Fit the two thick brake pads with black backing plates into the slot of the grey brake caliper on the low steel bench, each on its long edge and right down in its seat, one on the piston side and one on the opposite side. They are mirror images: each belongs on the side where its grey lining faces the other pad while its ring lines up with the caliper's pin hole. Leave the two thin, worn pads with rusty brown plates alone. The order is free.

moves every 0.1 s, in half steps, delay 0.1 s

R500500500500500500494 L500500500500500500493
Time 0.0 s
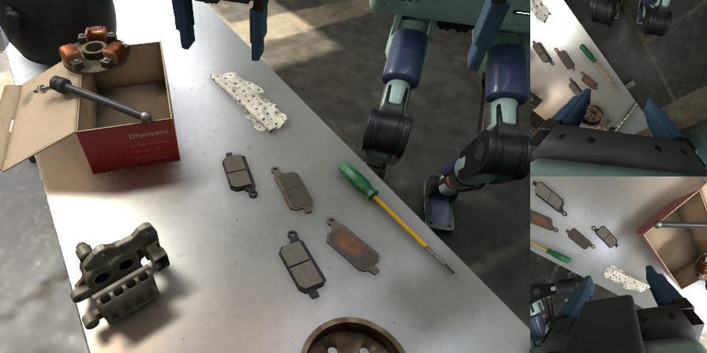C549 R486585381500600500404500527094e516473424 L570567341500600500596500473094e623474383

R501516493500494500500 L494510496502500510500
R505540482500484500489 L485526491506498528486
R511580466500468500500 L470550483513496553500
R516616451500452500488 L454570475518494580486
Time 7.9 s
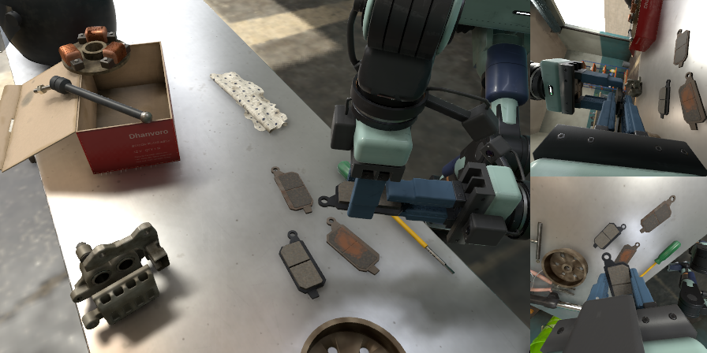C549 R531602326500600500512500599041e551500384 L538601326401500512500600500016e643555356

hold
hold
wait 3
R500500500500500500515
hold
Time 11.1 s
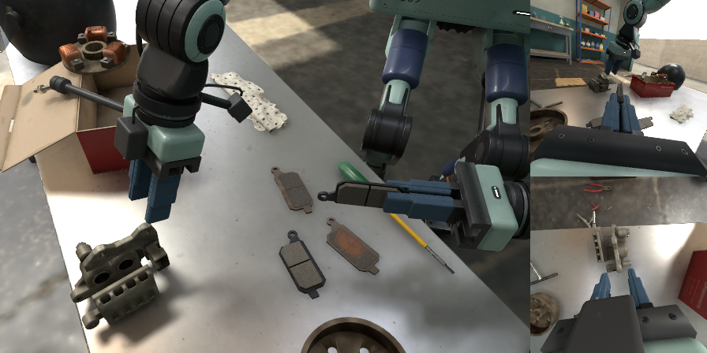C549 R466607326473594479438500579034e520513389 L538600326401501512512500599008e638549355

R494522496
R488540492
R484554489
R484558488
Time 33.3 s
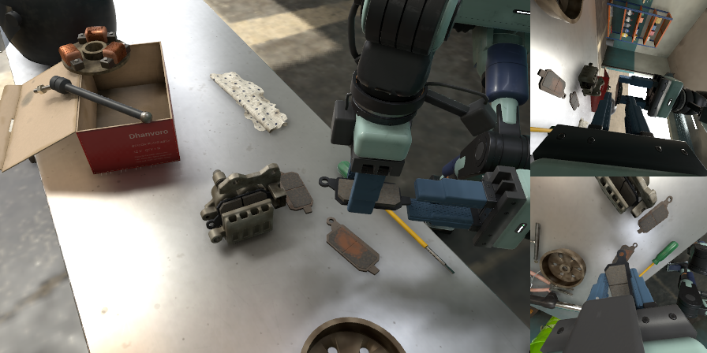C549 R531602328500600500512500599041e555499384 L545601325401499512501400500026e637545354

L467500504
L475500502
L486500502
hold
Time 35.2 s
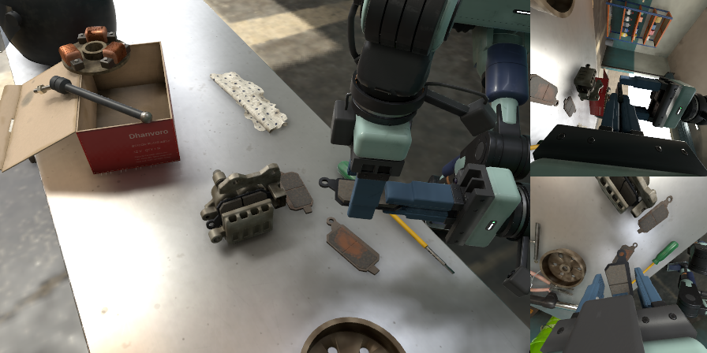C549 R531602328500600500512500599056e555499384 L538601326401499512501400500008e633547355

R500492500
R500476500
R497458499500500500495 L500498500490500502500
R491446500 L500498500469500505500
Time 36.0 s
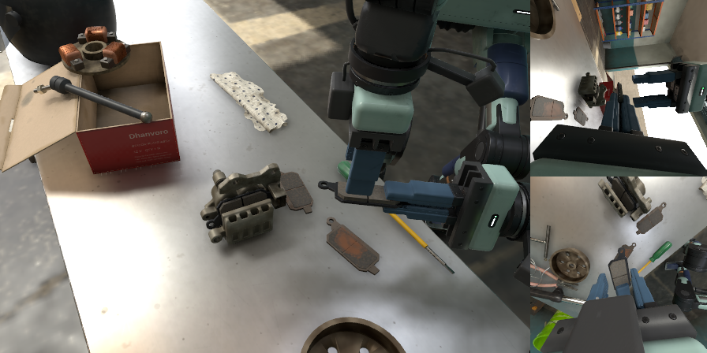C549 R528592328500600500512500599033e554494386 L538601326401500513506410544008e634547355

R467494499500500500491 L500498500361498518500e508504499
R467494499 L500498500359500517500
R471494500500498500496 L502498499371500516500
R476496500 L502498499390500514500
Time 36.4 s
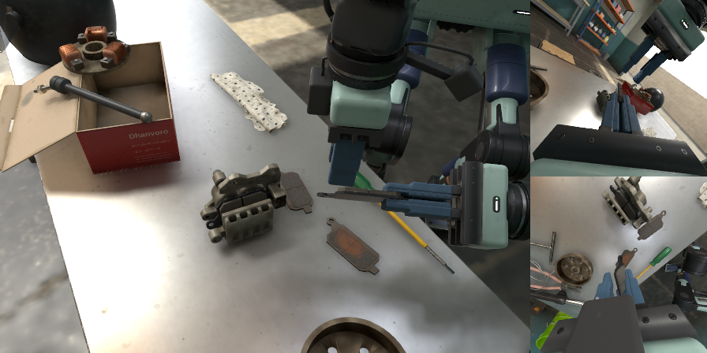C549 R523591328500600500512500599020e552495386 L538601326401500512511458590008e635548355

R483498501 L500500500423500510500
R491498500 L498500501455500507500
hold
hold
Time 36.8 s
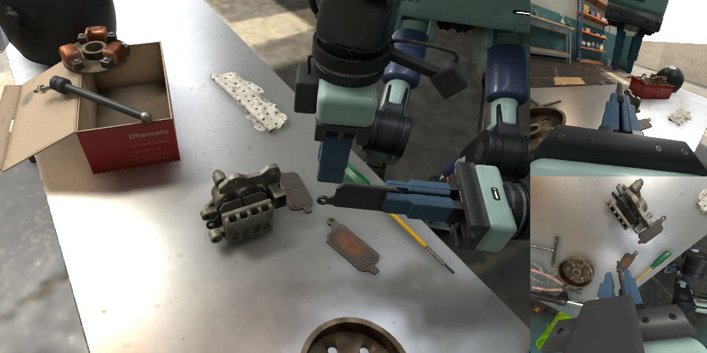C549 R520591328500600500512500599020e550495386 L538601326401500512512498599008e636549355

hold
hold
R500516500
R499530498
R499546498
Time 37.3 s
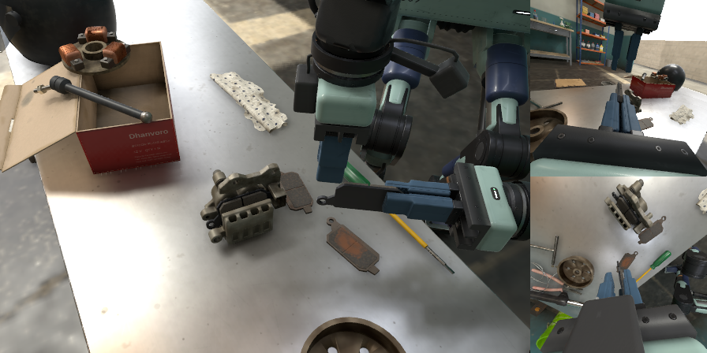C549 R520591328500600500512500599020e550495386 L538601326401500512512500599008e636549355

R499550498
R500546500
R500536500
R500522500
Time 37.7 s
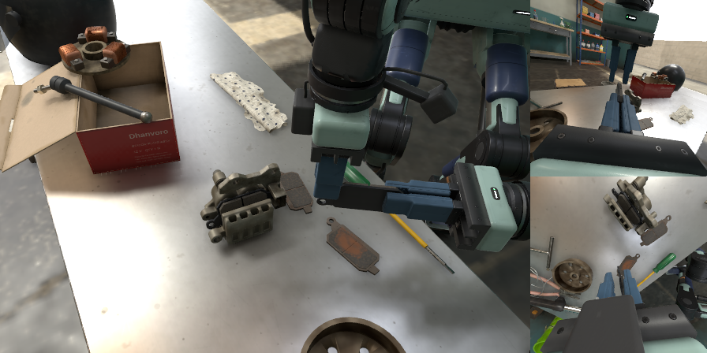C549 R520599327500600500512500599020e549500384 L538601326401500512512500599008e636549355

R500510500
hold
R500500500500500500493
R500500500
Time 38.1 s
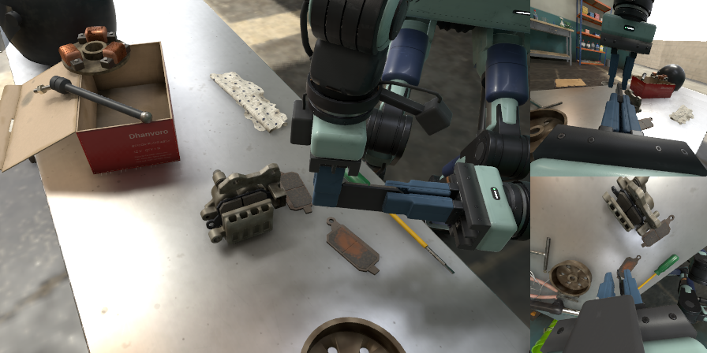C549 R520601327500600500512500599020e549501383 L538601326401500512512500599008e636549355

hold
hold
R500500500500500500487
hold
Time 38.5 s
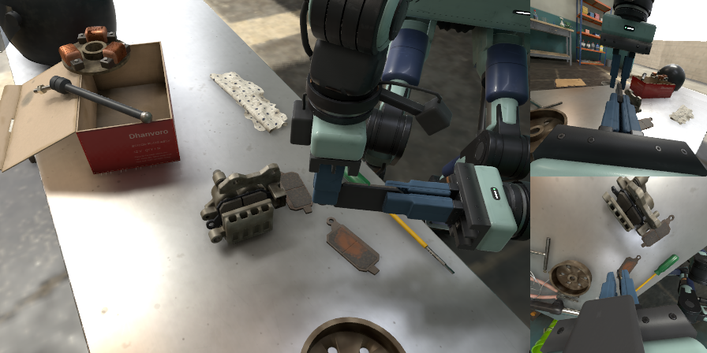C549 R520601327500600500512500599013e549502383 L538601326401500512512500599008e636549355

hold
hold
L500500500500500500518
hold
hold
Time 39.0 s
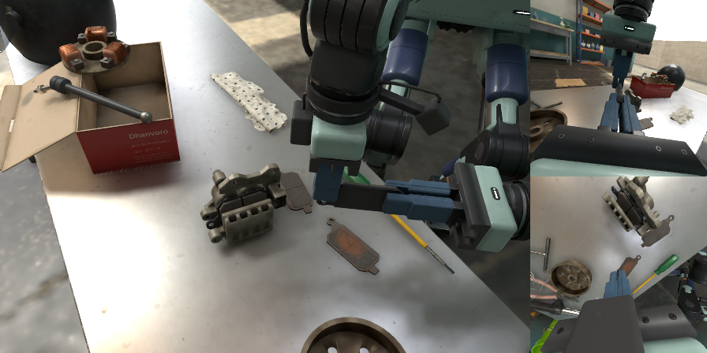C549 R520601327500600500512500599003e549502383 L538601326401500512512500599024e636549355

hold
R496500500 L513500499
R487500501 L533500496
R471500504500496500500 L554500493
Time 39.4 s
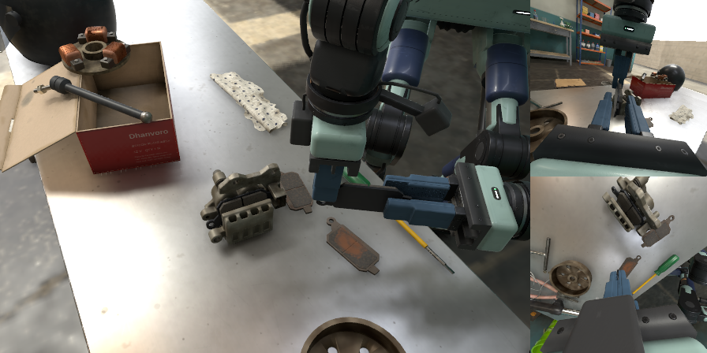C549 R520601327500600500512500599003e549502383 L539601326401500512512500599026e637549355

R450500507500490500500 L565500493
R422504511500478500500 L558502494500500489500
R391510516500460500500 L546508495496500471500
R367514520500446500500 L529510496495500463500
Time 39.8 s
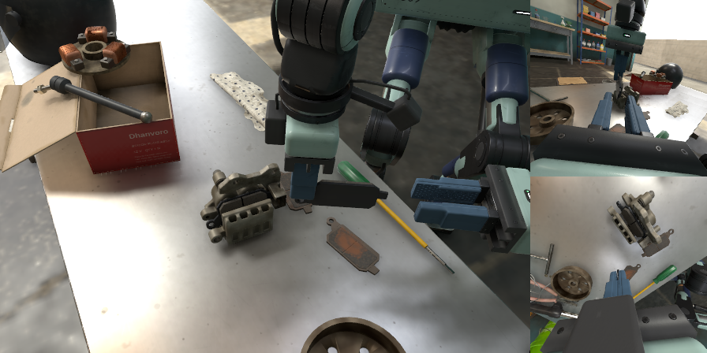C549 R511602329500600500504500600003e545503383 L548601325401502512512500599026e643546354

R353516524500438500500 L514508498496500471500
R358516521500440500500
R382514520500450500500
R414510514499464498500
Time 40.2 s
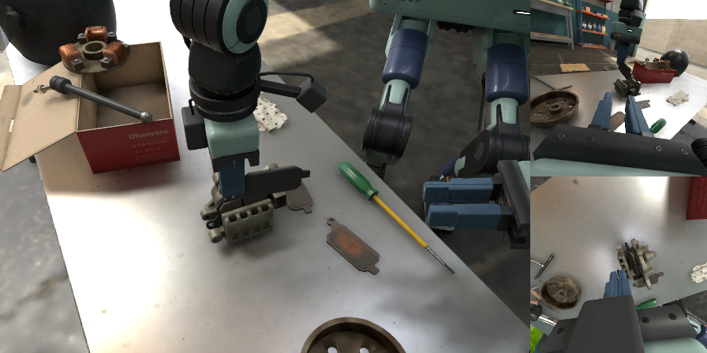C549 R489604332500600500472499596003e530510385 L551602325402517512512500599026e645537353

hold
R479500503500490500500
R494500501
hold
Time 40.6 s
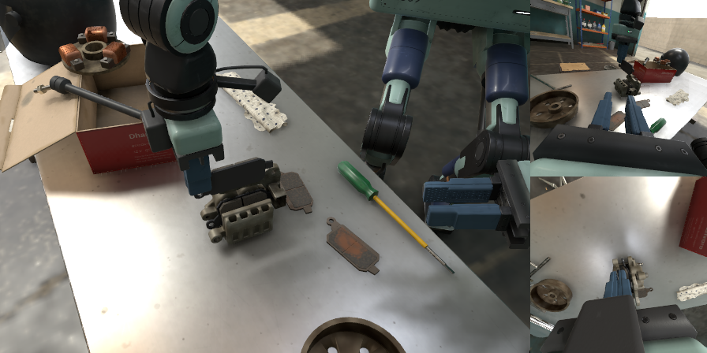C549 R481605333500600500461500592003e523516387 L550602325402518512512500599026e645537353

R498500501500500500500
R500502500
R500510500
R500524500
R500544500
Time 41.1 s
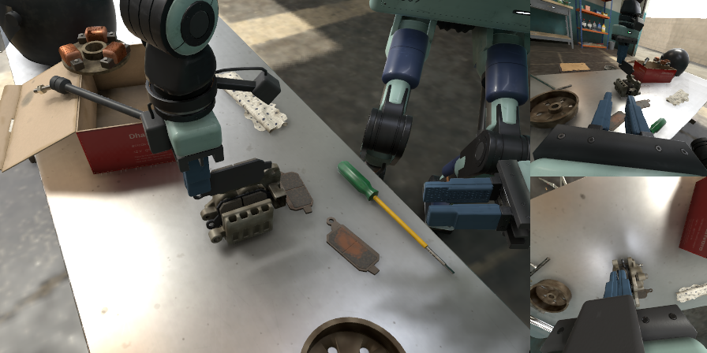C549 R481606333500600500461500592003e523516387 L550602325402517512512500599026e645537353

R500562500
R502574499
R502578499
R500570500
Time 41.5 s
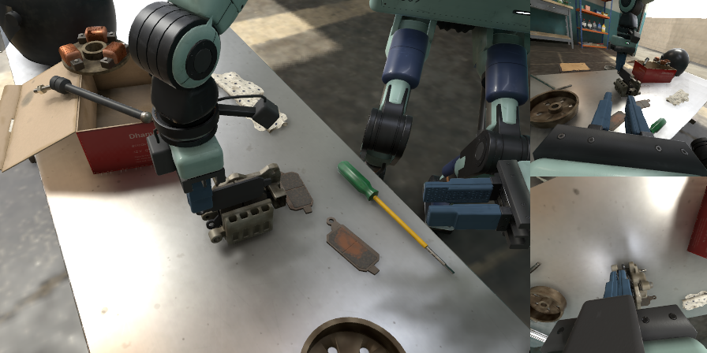C549 R481616333500600500461500592003e522523386 L550602325402518512512500599026e645537353

R499558503
R500542504
R501528506
R501516508
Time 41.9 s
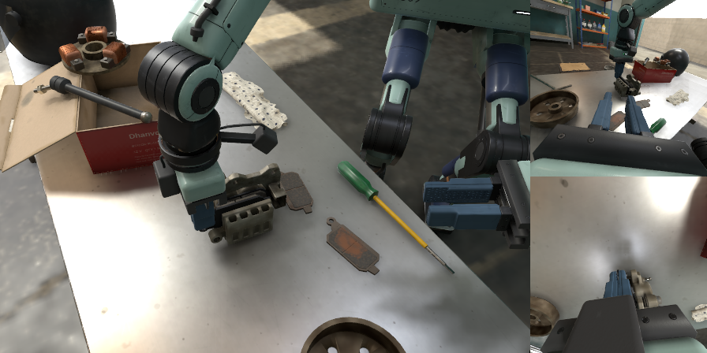C549 R481625333500600500461500592003e521531386 L550602325402518512512500599026e645537353

R501510508
hold
hold
hold
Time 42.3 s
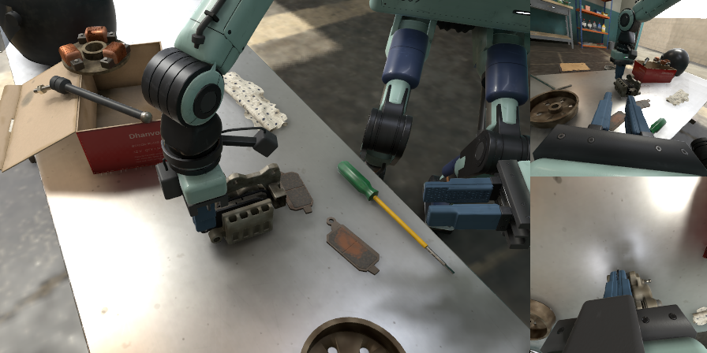C549 R481627334500600500461500592003e521531386 L550602325402517512512500599026e645537353

R503498501
R504498500
R507498501
R510500502499500498500
R512500501494500496500
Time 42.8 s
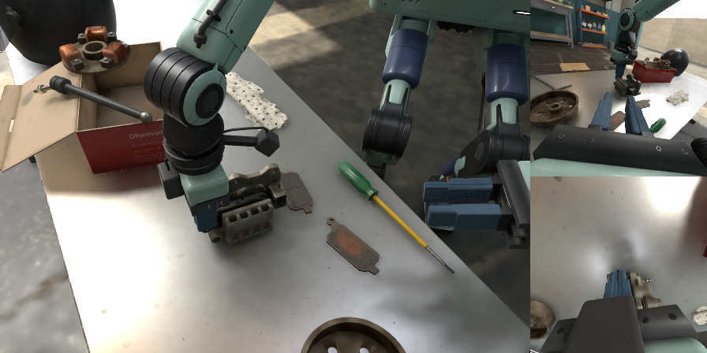C549 R482627335500600500461500592003e521531386 L550602325402517512512500599026e645537353

R511500500487500495500
R509500500484500494500
R507500501486500493500
hold
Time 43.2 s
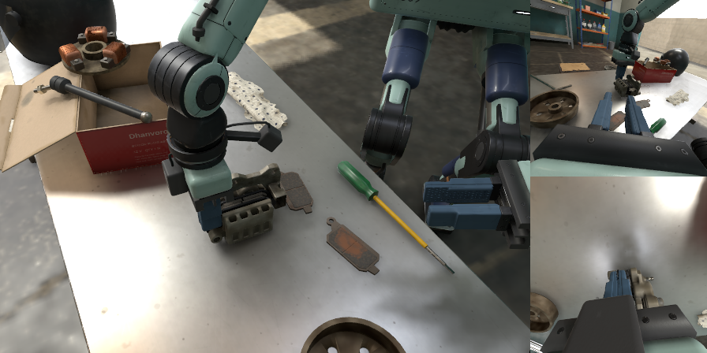C549 R483627335502600494461507592003e520527387 L550602325402517512512500599026e645537353

R503500501495500498500
hold
hold
hold
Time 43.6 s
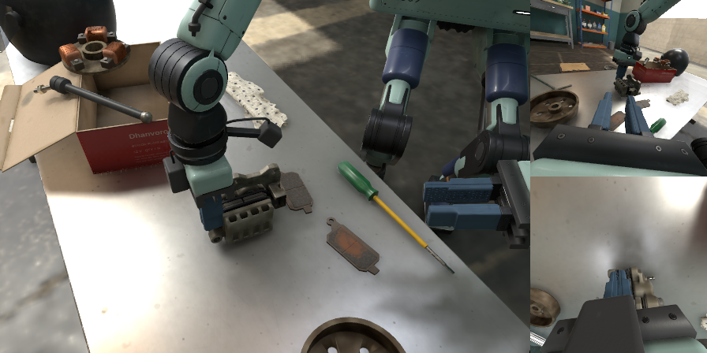C549 R484627335504599491461510591003e519524387 L550602325402517512512500599026e645537353

hold
R500500500500500500510
R500500500500500500506
R498500496
R494498496
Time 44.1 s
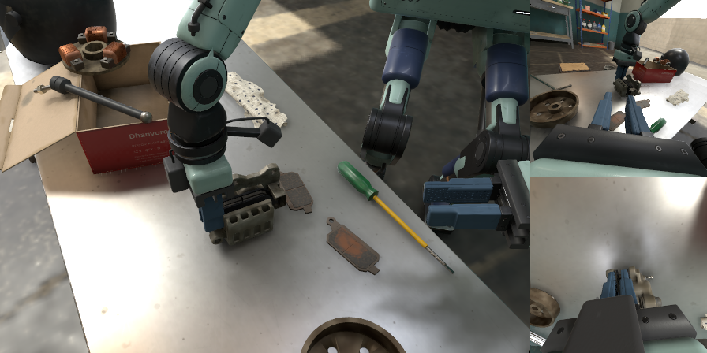C549 R484627335504599491461510591008e519524388 L550602325402517512512500599026e645537353

R488490499
R484474498
R484450503503500501500
R485424511508500503500e512450501
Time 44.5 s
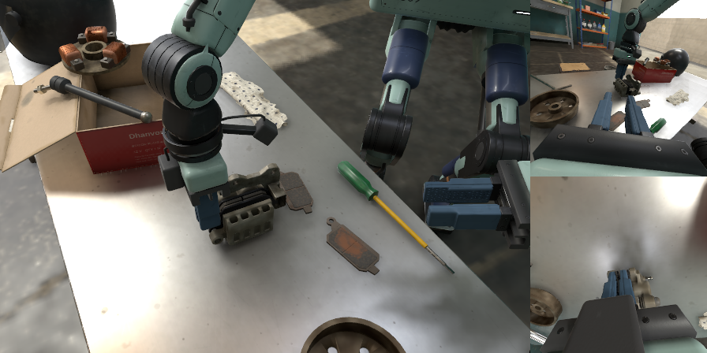C549 R482625334504599491461510591008e519524388 L550602325402517512512500599026e645537353

R488410516513500505500e520442500
R490408522516500506500e528442499
R492428521514500507500e520454500
R495454513
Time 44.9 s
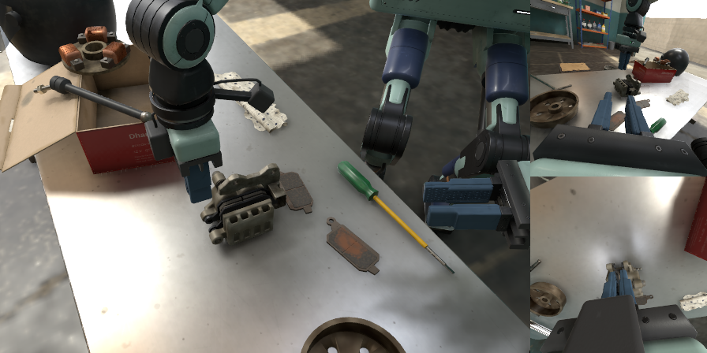C549 R480611337501600497461503592008e521516388 L550602325402517512512500599026e645537353

hold
hold
hold
hold
R518506501507498501503
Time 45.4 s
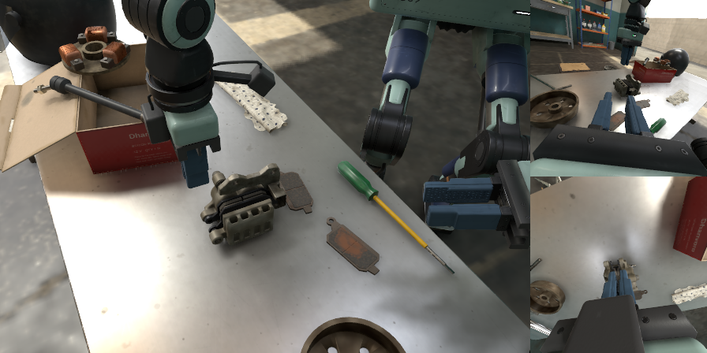C549 R479607338500600500461500592008e522512388 L550602325402517512512500599026e645537353

R538514503513498505492
R563524505521496508500
R573528507525496511500
R560526506519496509500
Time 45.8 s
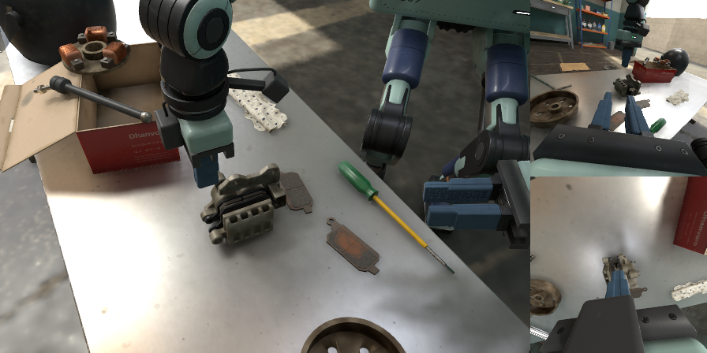C549 R484609338498600505460494591000e526513386 L550602325402517512512500599026e645537353

R537524505
R516532506506498504500
R502542505
R499548507
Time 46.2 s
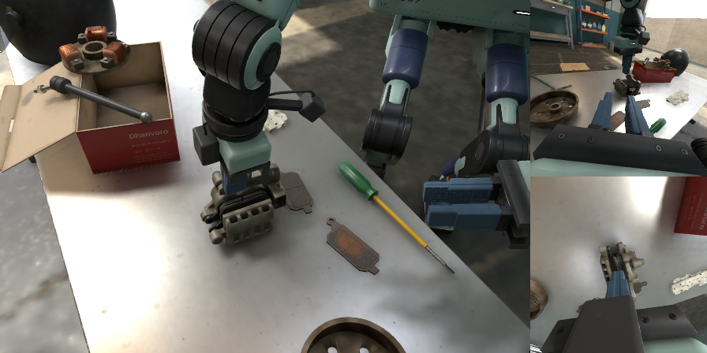C549 R492613339494599514458485590000e532515383 L550602325402517512512500599026e645537353

R496546506
R498536505
R499524503
hold
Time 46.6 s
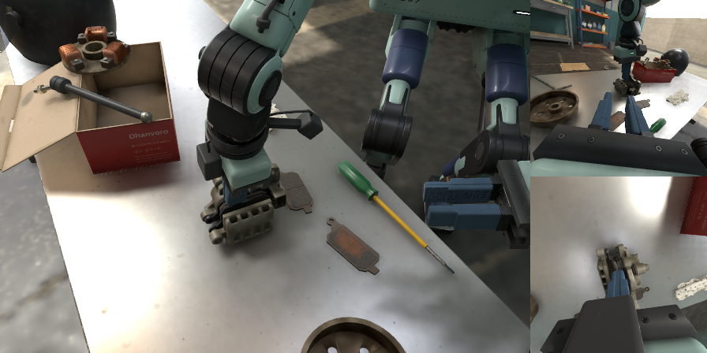C549 R492620340493599514458484589000e532520382 L550602325402517512512500599026e645537353

R500506500
R501504497
R502502495
R502502495
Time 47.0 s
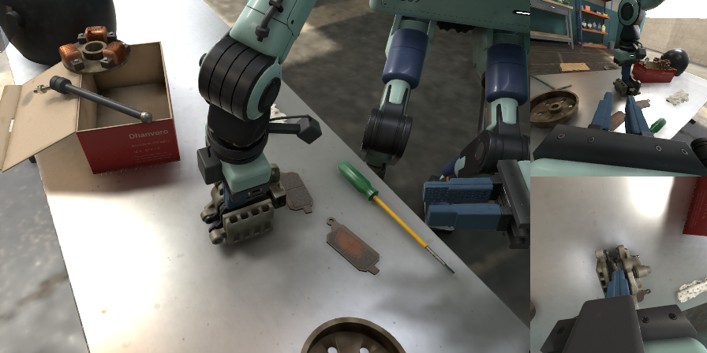C549 R492622341493599514458484589000e532521382 L550602325402517512512500599026e645537353

R502502495
hold
hold
hold
